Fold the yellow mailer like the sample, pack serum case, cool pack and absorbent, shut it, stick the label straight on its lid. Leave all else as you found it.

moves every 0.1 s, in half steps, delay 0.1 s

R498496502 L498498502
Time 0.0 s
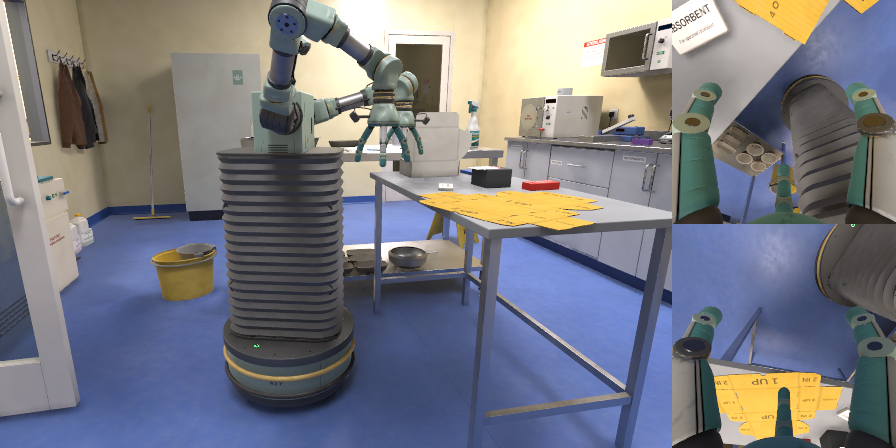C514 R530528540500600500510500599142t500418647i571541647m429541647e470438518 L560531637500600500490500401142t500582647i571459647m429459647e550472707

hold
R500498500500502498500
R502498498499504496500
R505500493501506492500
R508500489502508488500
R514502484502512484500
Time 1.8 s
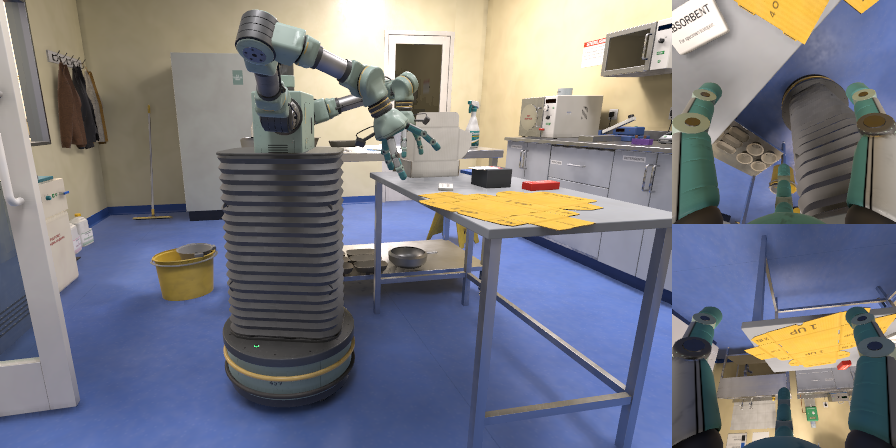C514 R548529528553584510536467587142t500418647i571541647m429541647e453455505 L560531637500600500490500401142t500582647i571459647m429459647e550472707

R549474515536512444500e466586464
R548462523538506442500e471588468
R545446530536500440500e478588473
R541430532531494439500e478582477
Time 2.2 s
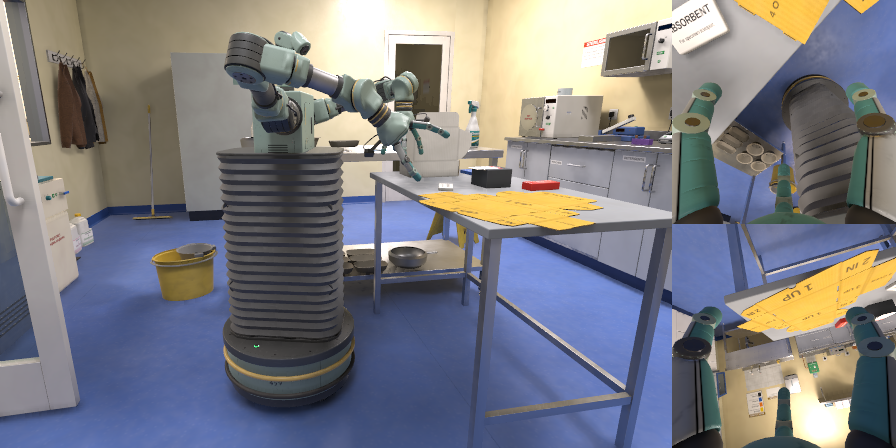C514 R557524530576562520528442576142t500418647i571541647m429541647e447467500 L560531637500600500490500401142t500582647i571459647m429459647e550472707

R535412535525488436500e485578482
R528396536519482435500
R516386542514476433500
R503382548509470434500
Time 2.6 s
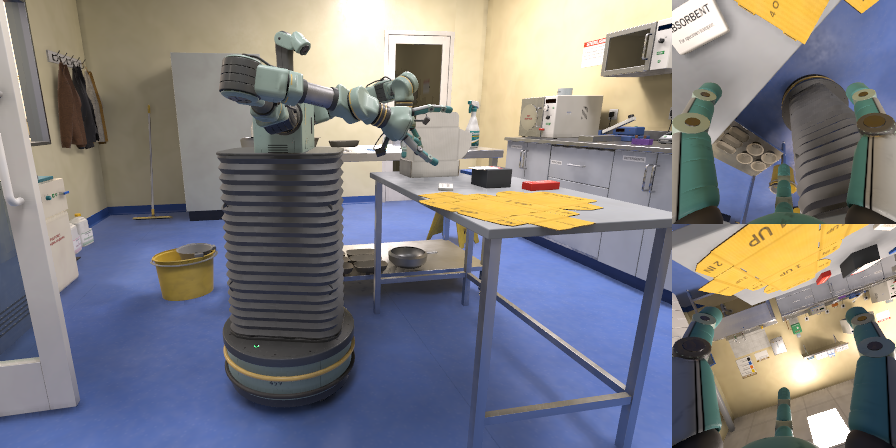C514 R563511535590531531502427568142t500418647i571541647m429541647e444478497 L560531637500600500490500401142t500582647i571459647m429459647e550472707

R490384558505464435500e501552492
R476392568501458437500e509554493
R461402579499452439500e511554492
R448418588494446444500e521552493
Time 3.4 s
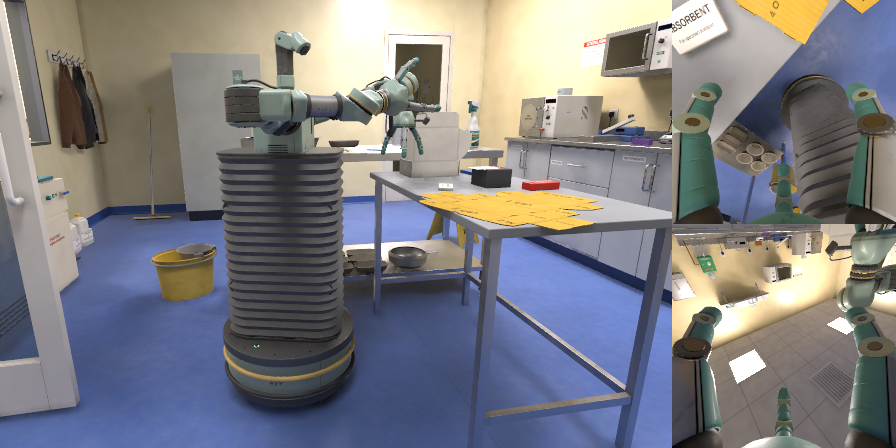C514 R553482558567481572431447550142t500418647i571541647m429541647e446492495 L560531637500600500490500401142t500582647i571459647m429459647e550472707

R415508593468436472500e546534499 Le500500498
R415526585460436478500e550530499
R418544577455438482500e555520502 Le500500498
R421558568448438487500e559514499
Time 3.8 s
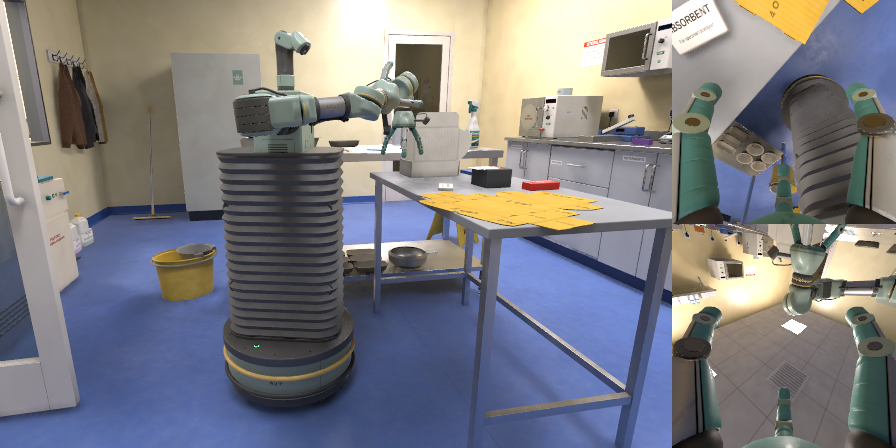C514 R540483572537487592411465531142t500418647i571541647m429541647e451497494 L560531637500600500490500401142t500582647i571459647m429459647e550472707

R431570553442444492500e561508503
R442576535439452497500e559502503
R452580519435458499500e557494504
R462582504432464502500e555488506
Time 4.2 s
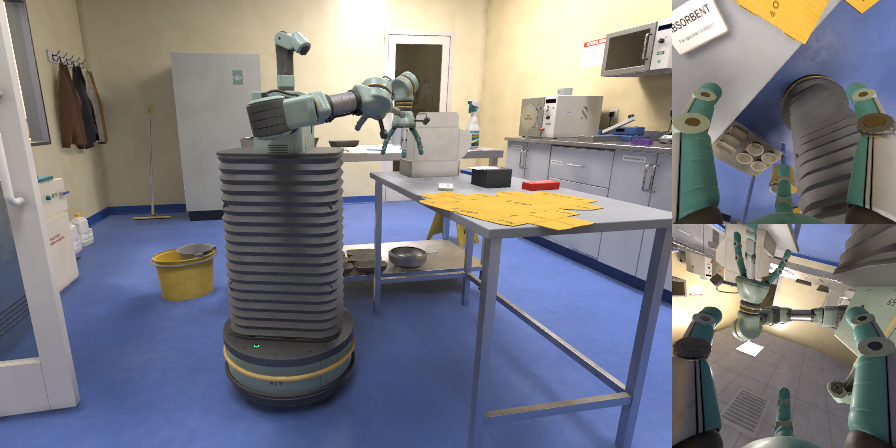C514 R528494580509514599404475512142t500418647i571541647m429541647e459499495 L560531637500600500490500401142t500582647i571459647m429459647e550472707

R473578492430470504500e556480508 Le500500498
R483574478428478507500e552476509
R491568467428486508500e550472511
R500558456428492508500e544468510
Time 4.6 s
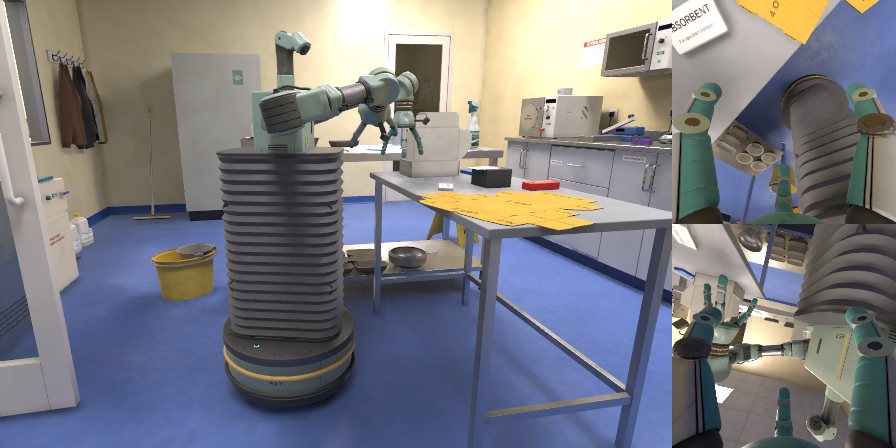C514 R524508579493548588403476505142t500418647i571541647m429541647e466497496 L560531637500600500490500401142t500582647i571459647m429459647e550472707

R507548448428500508500e542466510
R512538444430504506500e542464512
R516526441434510506500e538462513
R517516439438514505500e534460513
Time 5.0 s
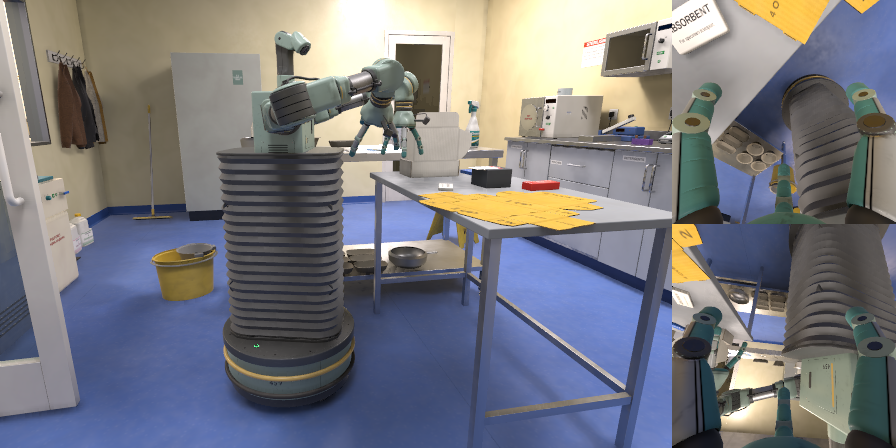C514 R525517570489576565404475514142t500418647i571541647m429541647e472492497 L560531637500600500490500401142t500582647i571459647m429459647e550471707

R517508439440518505500e528458512
R517500439444520502500
R518492441448522502500
R518486445453522499500
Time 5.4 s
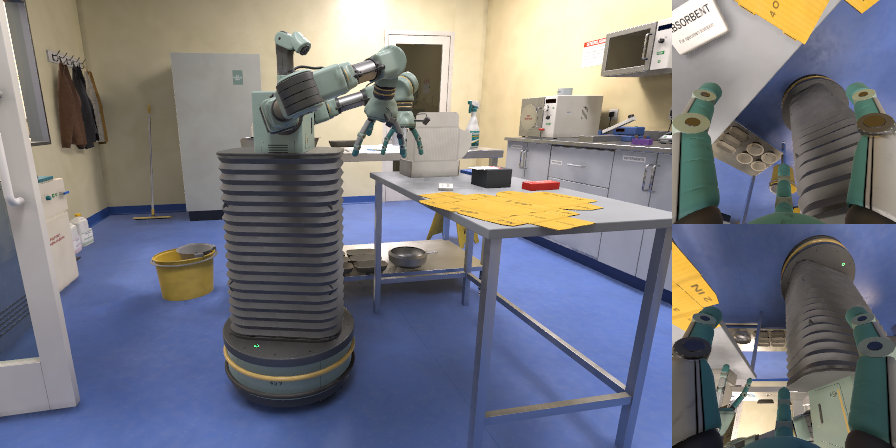C514 R528519559492592539407479529142t500418647i571541647m429541647e476486499 L560531637500600500490500401142t500582647i571459647m429459647e550471707

R515482449457524498500
R513478454461524498500
R510476460465522497500
R509476464469522496500
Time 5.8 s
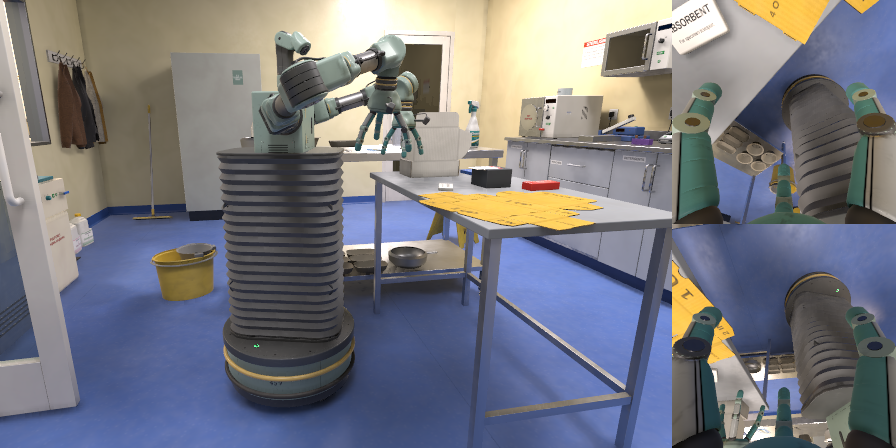C514 R531517551496598519411488545142t500418647i571541647m429541647e478481500 L560531637500600500490500401142t500582647i571459647m429459647e550471707

R508478471473518496500
R506480475479516497500
R505482479483514496500
R502484484488512498500
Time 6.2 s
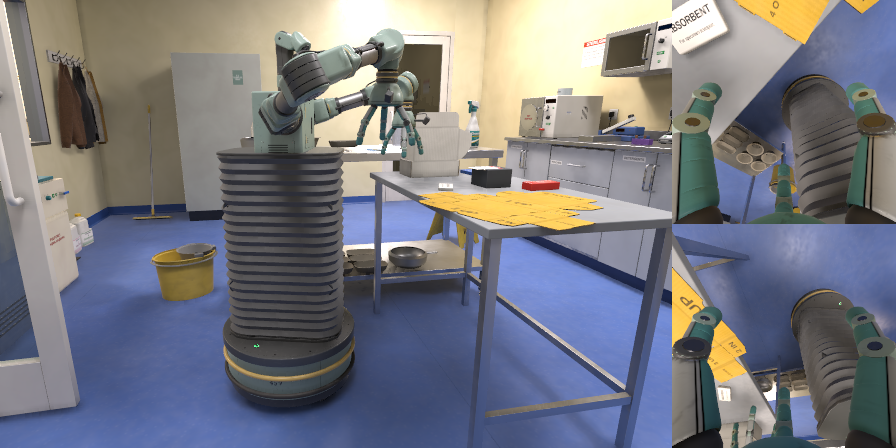C514 R532514545499600505416496554142t500418647i571541647m429541647e479477501 L560531637500600500490500401142t500582647i571459647m429459647e550471706

R501488490490508497500
hold
R500494500
hold
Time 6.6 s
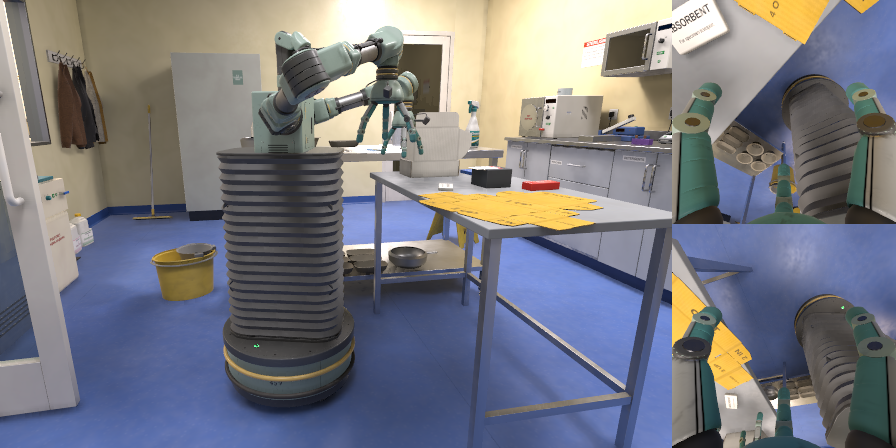C514 R533513543500600500419500558142t500418647i571541647m429541647e480475502 L560531637500600500490500401142t500582647i571459647m429459647e550471706

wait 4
R496496503
R495494505
hold
hold
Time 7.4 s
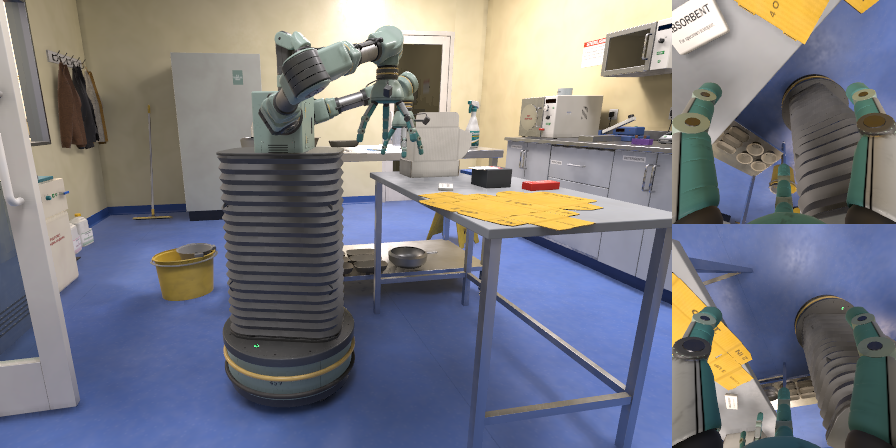C514 R533512543500600500419500558142t500418647i571541647m429541647e480475502 L560531637500600500490500401142t500582647i571459647m429459647e550471706

hold
hold
B500498502
B500492506
B500484512
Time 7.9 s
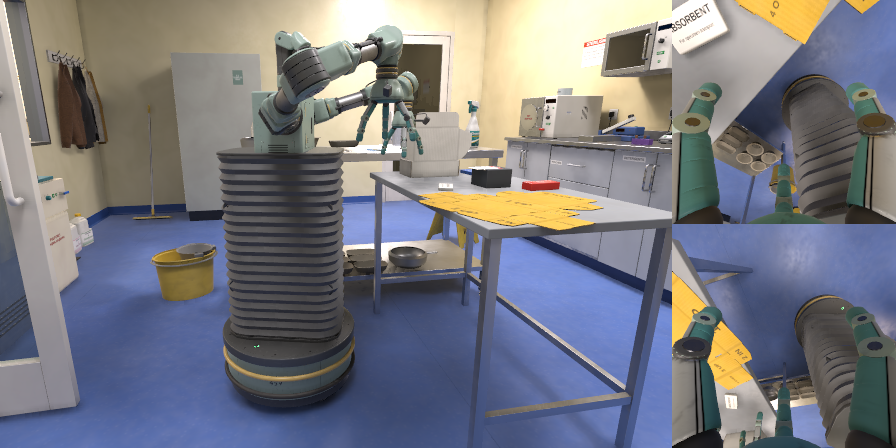C514 R533512543500600500418500558142t500418647i571541647m429541647e480475502 L560531637500600500490500401142t500582647i571459647m429459647e550471706

B500475518
B500467523
B501460528
B501454533
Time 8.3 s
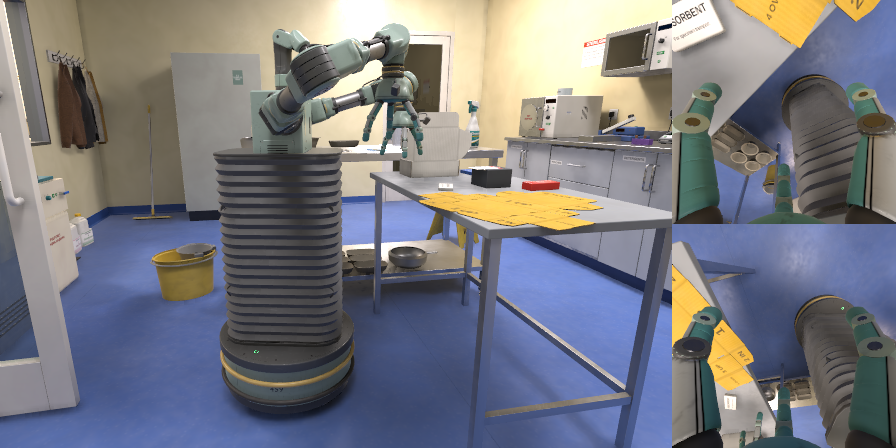C514 R537512538500600500416500553142t500418647i571541647m429541647e485475495 L559531633500600500495500400142t500582647i571459647m429459647e546471702

B501448538
B501442542
B502438545
B502434548
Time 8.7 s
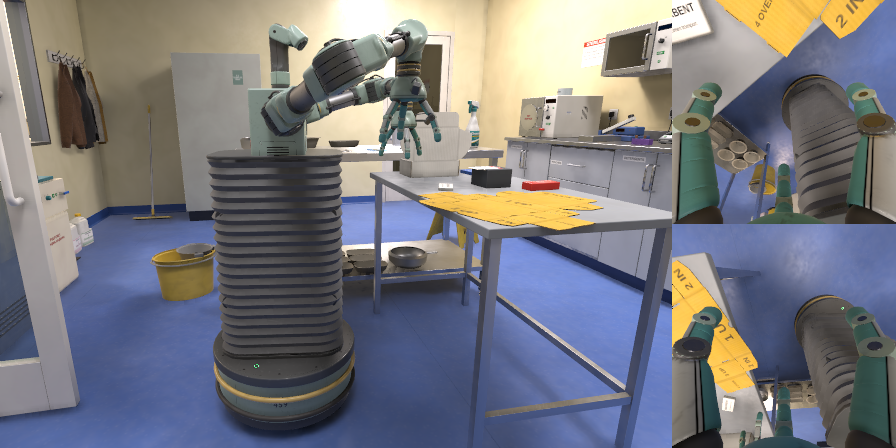C514 R546512527500600500410500544142t500418647i571541647m429541647e498475479 L558531623500600500506500400142t500582647i571459647m429459647e538471692

B502431549
B503429551
B503429551
B503429552
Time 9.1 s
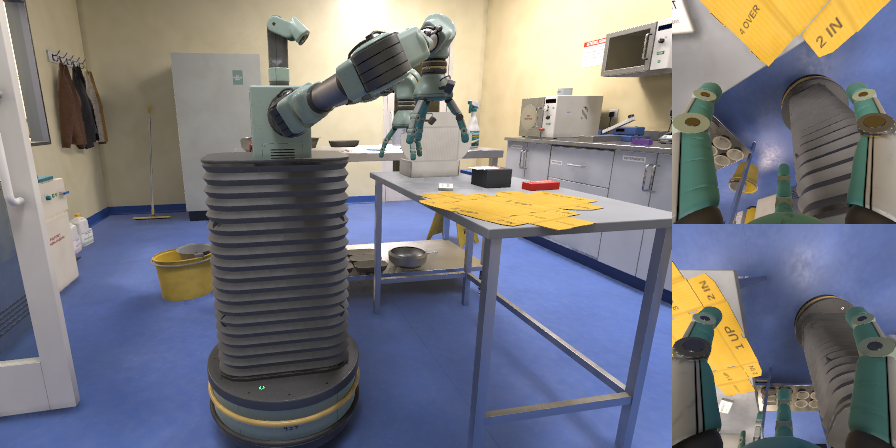C514 R560512513500600500405500531142t500418647i571541647m429541647e519475460 L558531611500600500520500402142t500582647i571459647m429459647e529471676

B502430551
B502432550
B502435547
B502439544
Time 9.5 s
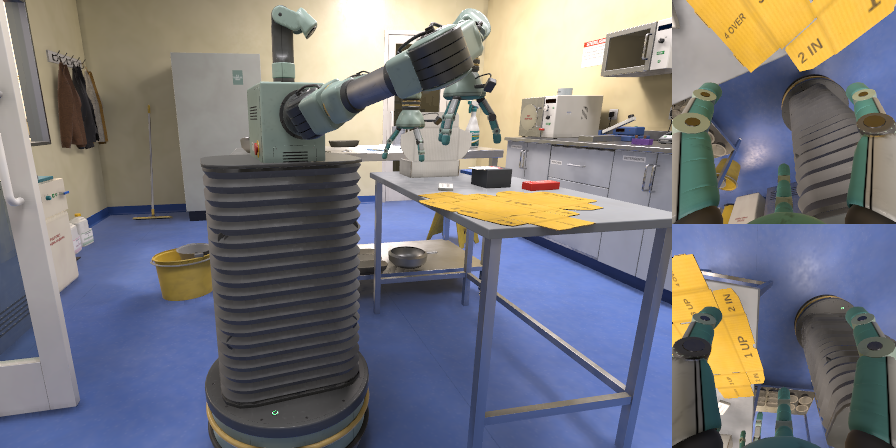C514 R575512503500600500402500517142t500418647i571541647m429541647e543475444 L560531599500600500533500406142t500582647i571459647m429459647e521471660

B502444541
B501449537
B501455532
B500462527
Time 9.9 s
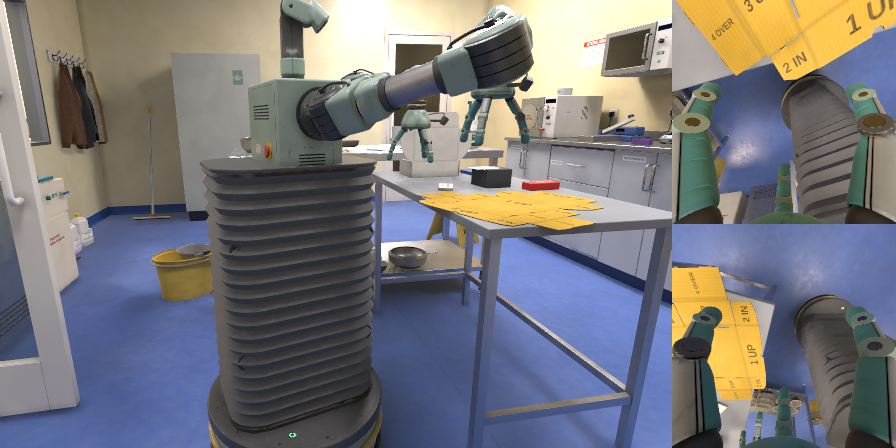C514 R589512496500600500400500506142t500418647i571541647m429541647e564474434 L563531590500600500544500410142t500582647i571459647m429459647e517471645

B500469522
B500477517
B500485511
hold
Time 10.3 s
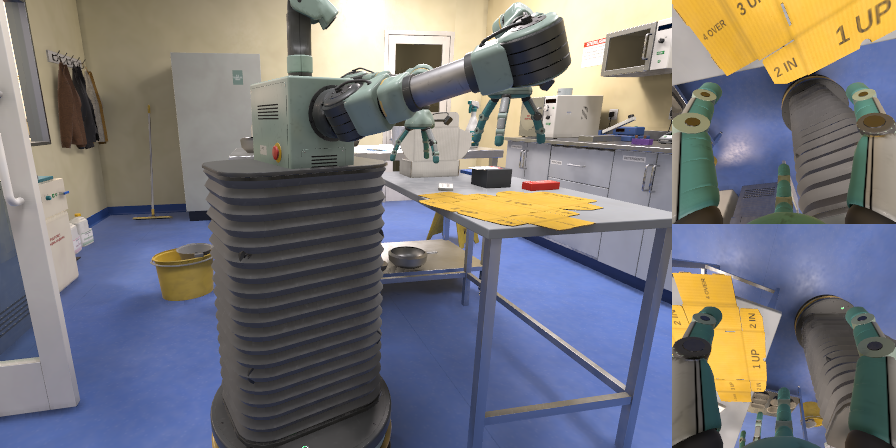C514 R596512492500600500400500501142t500418647i571541647m429541647e576474429 L564531585500600500549500413142t500582647i571459647m429459647e516471637

hold
hold
Lt500501499i501499499m499499499 B500500500
Lt500508496i507496496m493496496
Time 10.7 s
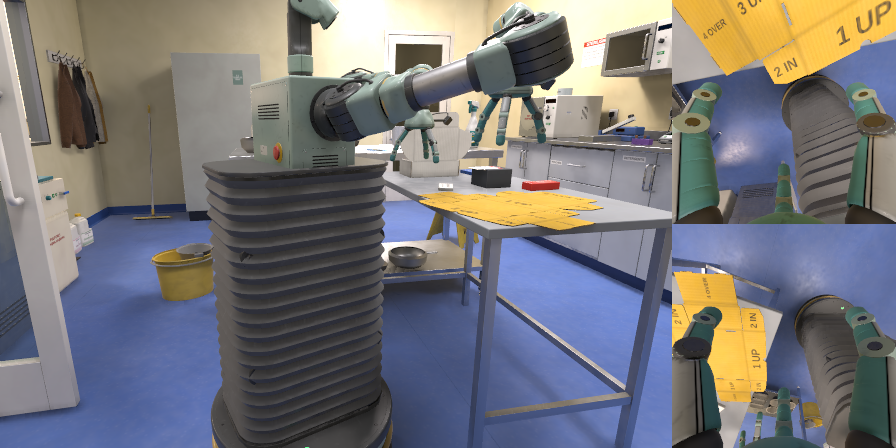C514 R596512493500600500400500500142t500418647i571541647m429541647e577474428 L564531585500600500549500413142t500582647i571459647m429459647e515471636

Lt500518489i516491490m484491490
Lt500524483i521488485m479488485
Lt500519484i518490485m482490485
hold
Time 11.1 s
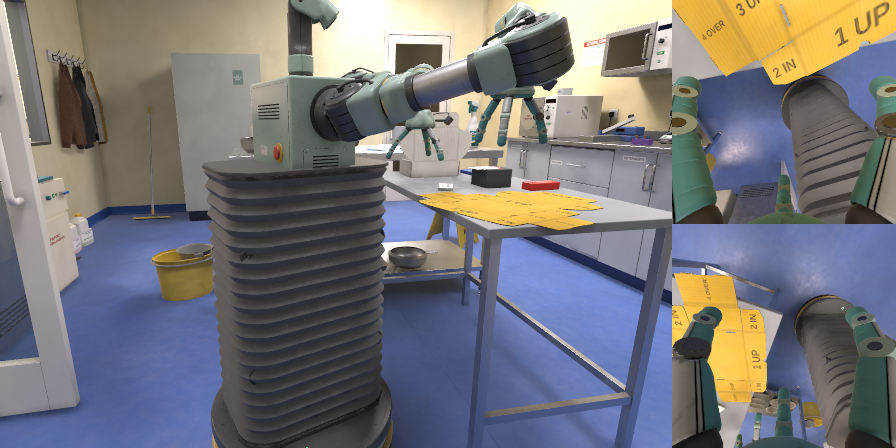C514 R597512492500600500400500500142t500418647i571541647m429541647e577475428 L565531585500600500549500413142t500603633i588449636m412449636e516471635

Lt500504496
hold
Lm497498498
Rt500499499i501501499m499501499
Rt500492496i507504496m493504496
Rt500482489i516509490m484509490
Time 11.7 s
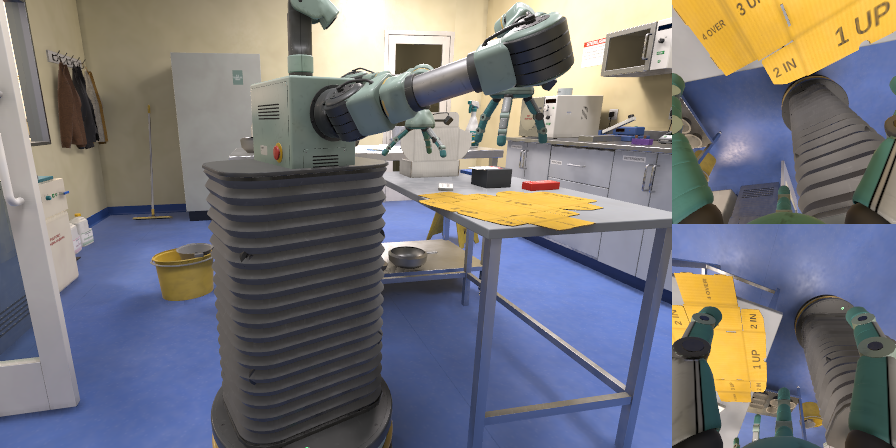C514 R596512492500600500400500500142t500418646i571541646m429541646e577475428 L565531585500600500549500413142t500609627i593447631m404445629e516471635

Rt500476484i521512485m479512485
Rt500479484i519511485m481511485
Rt500488490
Rt500497496
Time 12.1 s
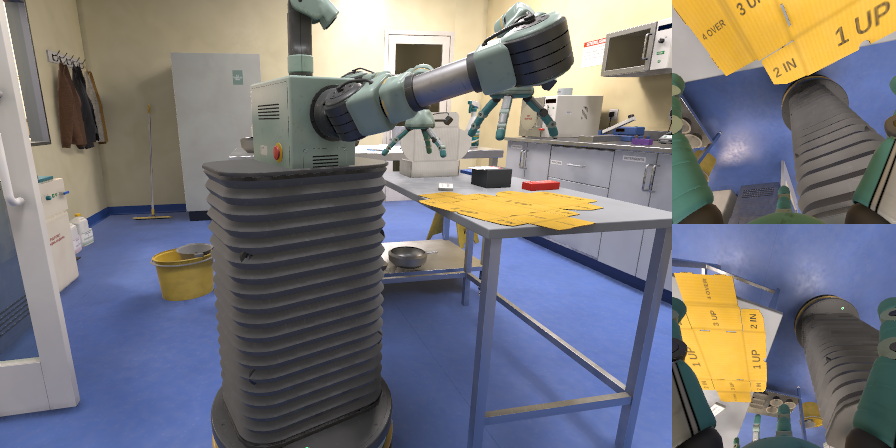C514 R596512492500600500400500500142t500392629i592553632m408553632e577475428 L565531585500600500549500413142t500609627i593447631m404445629e516471635

Rt500500499
hold
R508508511500500498500 L502502498500494500500
R531530532499502494500 L512508488500478500500
R555552555499502490500 L523516480500464500500
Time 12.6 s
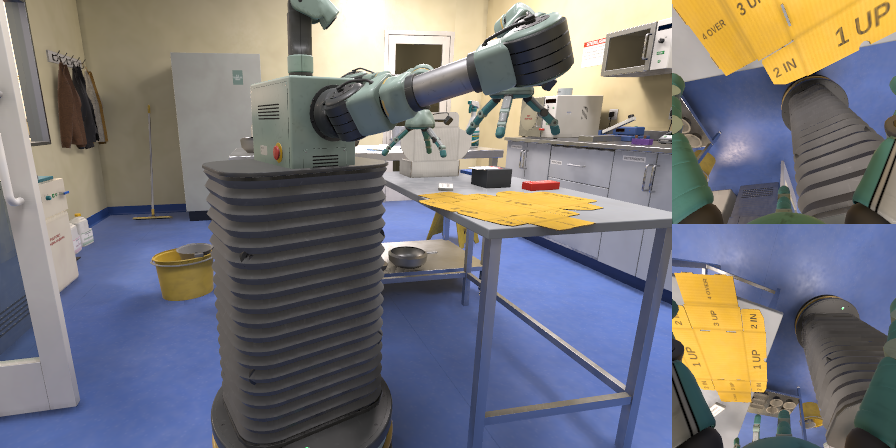C514 R597513493500600500400500500142t500391627i596555628m404555629e577475428 L565531585500600500550500414142t500609627i593447631m404445629e516471635

R571568568498504488500 L531522475500454500500
R578576575498504486500 L534524473500450500500
R578578577498504484500 L534524473500448498500
R578578577498504484500 L534522471500448498500
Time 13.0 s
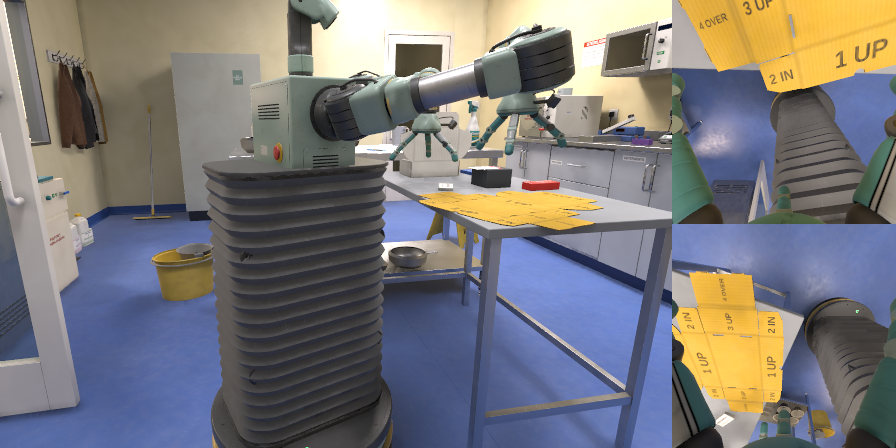C514 R608523503506600499400506502142t500391627i596555628m404555628e583477436 L570535581499600500569501427142t500609627i593447631m404445629e520474632

R576578578498504484500 L534524471500448498500
R578578575498504484500 L534524471500448500500
R578578575498502484500 L534524473500448500500
R578578575498502484500 L534524473500448500500
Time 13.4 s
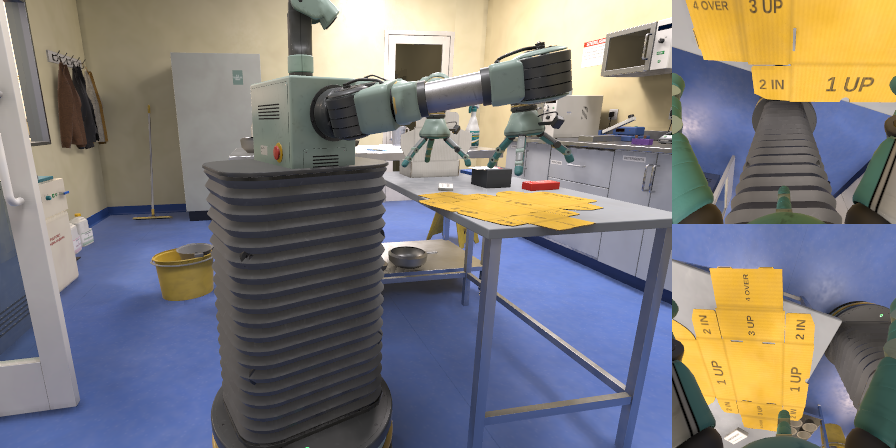C514 R620535514513599497401513504142t500391627i596555628m404555628e590482448 L575539576499600500586500449142t500609627i593447631m404445629e525478627

R578578577498504484500 L534522473500448498500
R566566567498504486500 L532524471500448498500
R545544546 L534524471500448498500
L534524471500448500500
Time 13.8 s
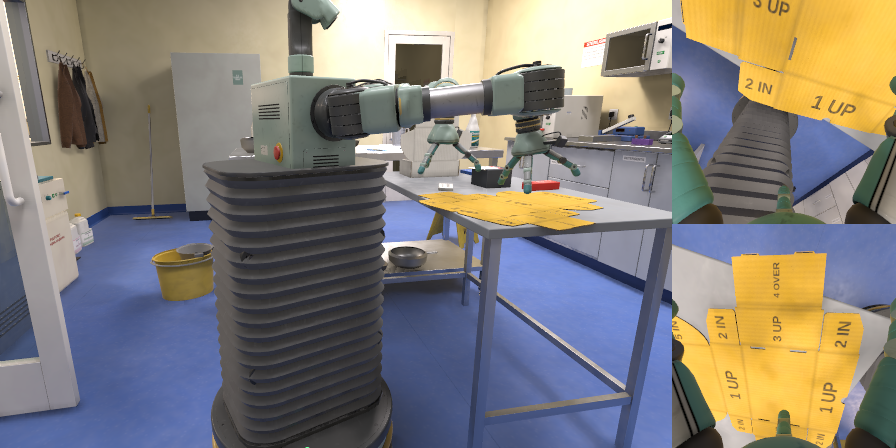C514 R633547525520598495402520505142t500391627i596555628m404555628e595488461 L581543572500600500597500475142t500609627i593447631m404445629e529482621

L534524471500448500500
L534522471502448500500
L534522473502448498500
L534524473500448498500
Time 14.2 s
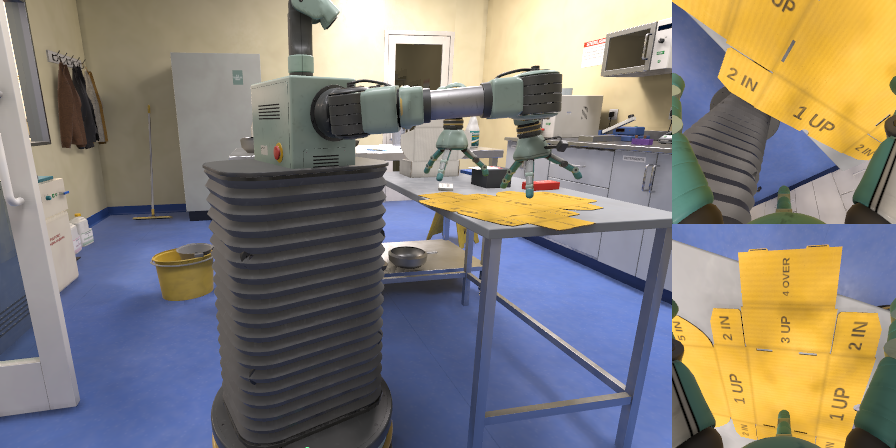C514 R635549527522597495403522506142t500391627i596555628m404555628e595490464 L587546568499600500600501502142t500609627i593447631m404445629e534486615

L534524473500448498500
L534524473500448498500
L532524471500448500500
L529520476500456500500
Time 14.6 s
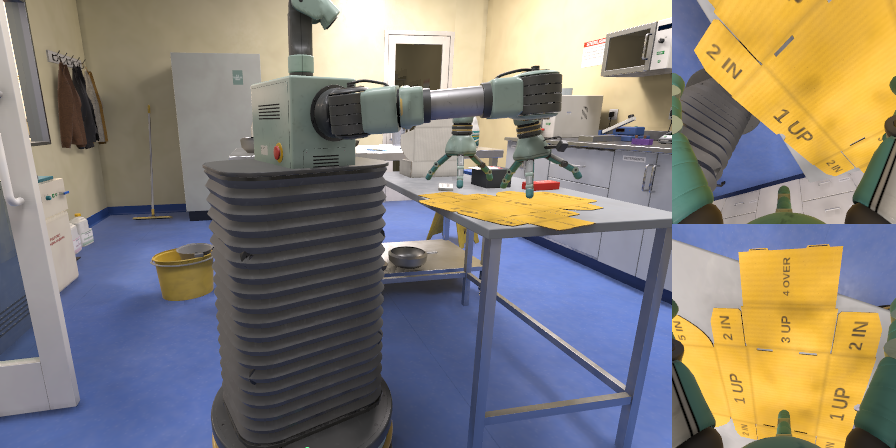C514 R635549527522597495403522506142t500391627i596555628m404555628e595490464 L593551563500600500596500529142t500609627i593447631m404445629e537490608

L518512483500470500500
hold
hold
hold
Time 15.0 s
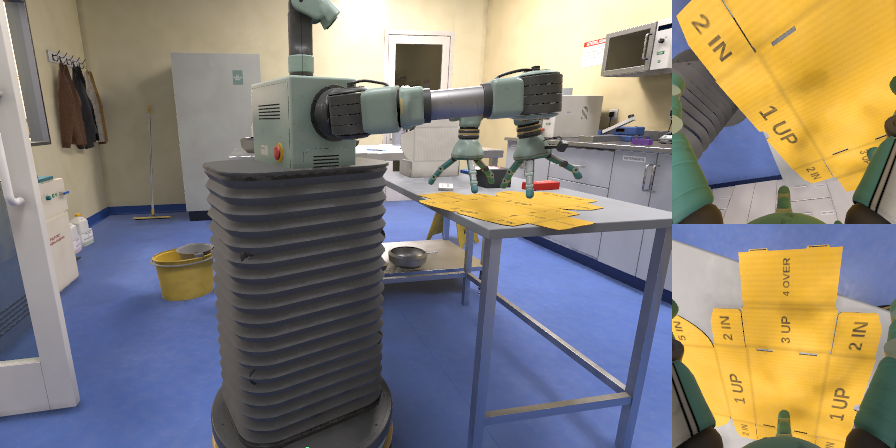C514 R635549527522597495403522506142t500391627i596555628m404555628e595490464 L596553561499600500589500545142t500609627i593447631m404445629e539492603

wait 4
L494496501
L494494501
hold
hold
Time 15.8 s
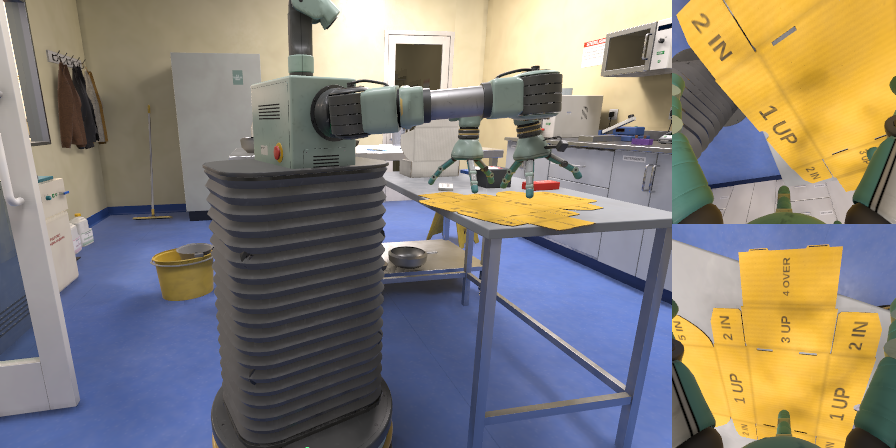C514 R635549527522597495403522506142t500391627i596555628m404555628e595490464 L596553561500600500589500545142t500609627i593447631m404445629e539492603

hold
hold
R497522507 L497522507e502530500
R497546510 L498548512e499544504
R496570517 L496572517
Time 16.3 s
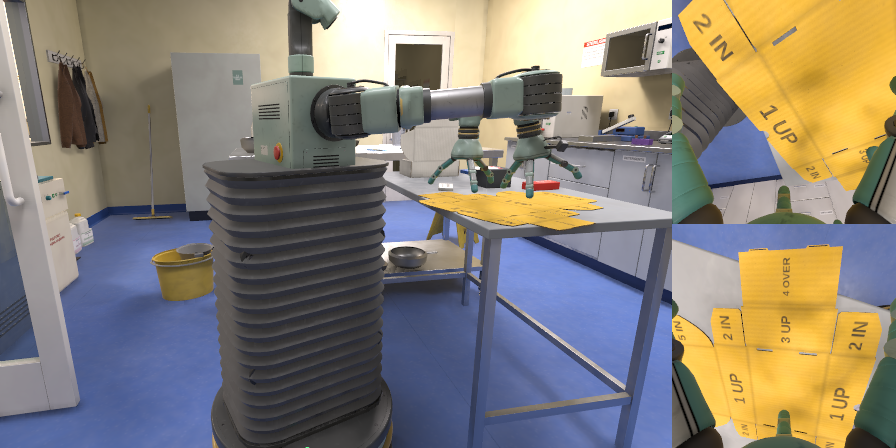C514 R635549527522597495403522506142t500391627i596555628m404555628e595490464 L596553561500600500589500545142t500609627i593447631m404445629e539492603

R497578519 L497578519
R498570514 L496570515
R497554508 L497554508
R496534503 L496534503
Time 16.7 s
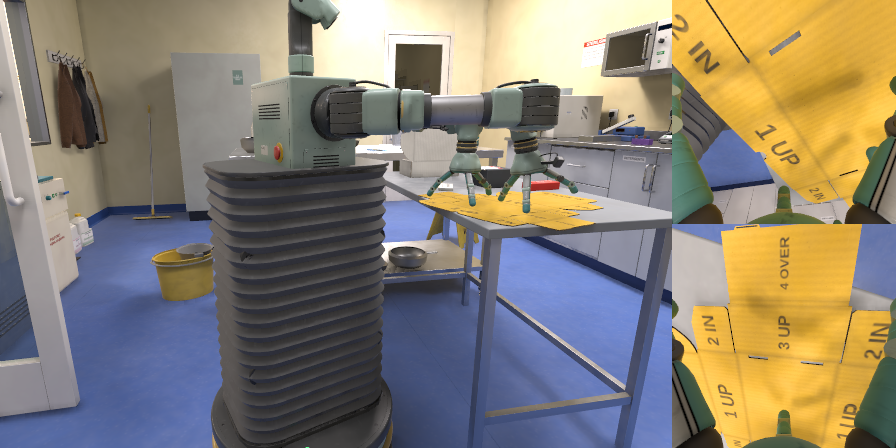C514 R635561530522597495403522506142t500391627i596555628m404555628e596496467 L596564563500600500589500545142t500609627i593447631m404445629e539500605

hold
hold
hold
Li503498497
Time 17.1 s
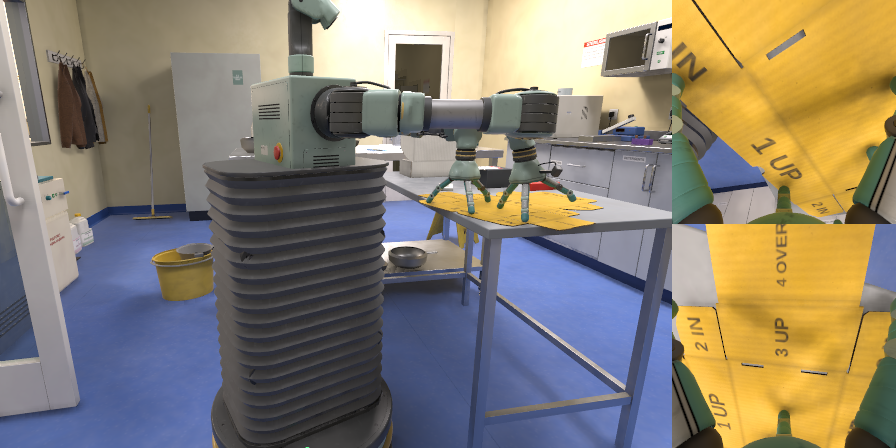C514 R635565530522597495403522506142t500391627i596555628m404555628e596499467 L596569564500600500589500545142t500609627i593447631m404445629e538503605

Li504497497
Li504497496
R498498500m501500500 L498500500i502499498
R498500500 Li500501500
R498502500
L496500501
Rm499500499 Li500499500
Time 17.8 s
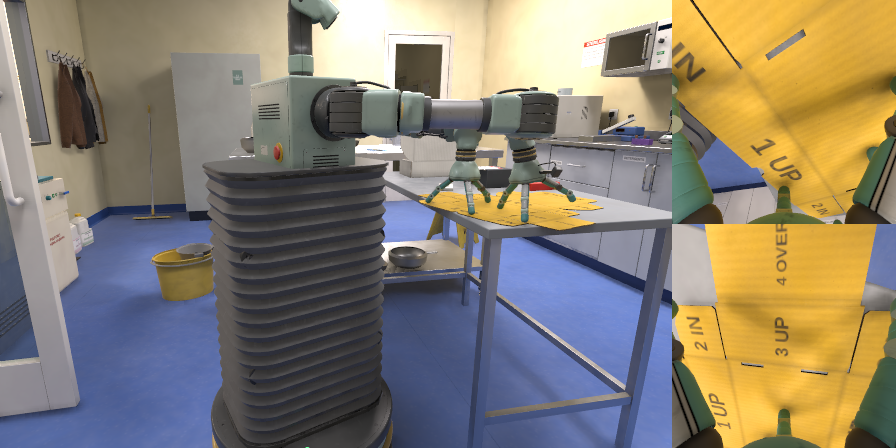C514 R635565530522598496403522506142t500391627i596555628m406555629e596499467 L596569564500600500589500545142t500609627i595446629m404445629e539504604

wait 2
Rm498501499
Rm498501498
R498500500 L498500500m501500500
R498502500
